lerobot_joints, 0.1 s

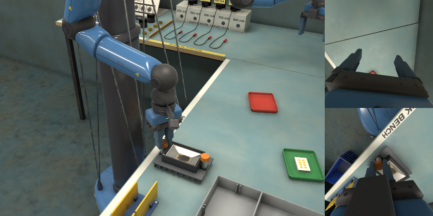R joints 3 -33 115 0 -82 -154, 226 -222 68, 0 0 -100, 48 88 0, 23. L joints 42 23 83 1 -103 -148, 456 548 204, 5 2 -100, 96 -29 4, 94. Torso joints 831. Base. Camera 634 -848 712, -45 69 -57, 83 55 0
{"right_j1.pos": 2.5, "right_j2.pos": -32.5, "right_j3.pos": 115.0, "right_j4.pos": 0.0, "right_j5.pos": -82.4, "right_j6.pos": -154.0, "right_grip.pos": 25, "left_j1.pos": 41.7, "left_j2.pos": 23.0, "left_j3.pos": 82.9, "left_j4.pos": 0.7, "left_j5.pos": -103.1, "left_j6.pos": -148.3, "left_grip.pos": 100, "t1.pos": 831.0, "forward.pos": 0.0, "left.pos": 0.0, "turn_left.pos": 0.0}

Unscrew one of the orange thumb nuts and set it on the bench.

{"right_j1.pos": 2.5, "right_j2.pos": -32.5, "right_j3.pos": 114.6, "right_j4.pos": 0.0, "right_j5.pos": -82.1, "right_j6.pos": -164.8, "right_grip.pos": 37, "left_j1.pos": 41.7, "left_j2.pos": 23.0, "left_j3.pos": 82.9, "left_j4.pos": 0.7, "left_j5.pos": -103.1, "left_j6.pos": -148.3, "left_grip.pos": 100, "t1.pos": 830.8, "forward.pos": -0.1, "left.pos": 0.1, "turn_left.pos": 0.0}
